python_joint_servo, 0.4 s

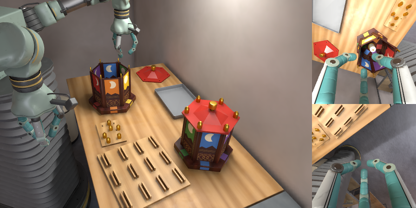R joints 117 50 -101 98 -113 122 -61, 480 -298 280, 0 0 -100, -40 -92 0, 17, tips 0 -17 146, 14 8 147, -14 9 146. L joints 113 50 -96 106 -114 121 -73, 458 263 264, 0 0 -100, 3 -100 0, 43, tips 0 30 147, 25 -15 147, -25 -15 147. Torso joints 352. Base. Camera 849 -642 713, -20 78 -60, 96 28 4
right.servo_j([2.050, 0.879, -1.755, 1.714, -1.978, 2.124, -1.065])
right.gripper.move(0.017)
right.move_thumb(0.000, -0.017, 0.146)
right.move_index(0.014, 0.008, 0.147)
right.move_middle(-0.014, 0.009, 0.146)
left.servo_j([1.978, 0.871, -1.668, 1.848, -1.982, 2.109, -1.279])
left.gripper.move(0.043)
left.move_thumb(0.000, 0.030, 0.147)
left.move_index(0.025, -0.015, 0.147)
left.move_middle(-0.025, -0.015, 0.147)
torso.move(0.352)
base.move(0.000, 0.000, 0.000)

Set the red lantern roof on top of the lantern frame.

left.servo_j([1.928, 1.060, -1.782, 1.701, -2.065, 2.022, -1.517])
left.gripper.move(0.044)
left.move_index(0.026, -0.015, 0.147)
left.move_middle(-0.026, -0.015, 0.147)
base.move(0.000, 0.000, -0.001)
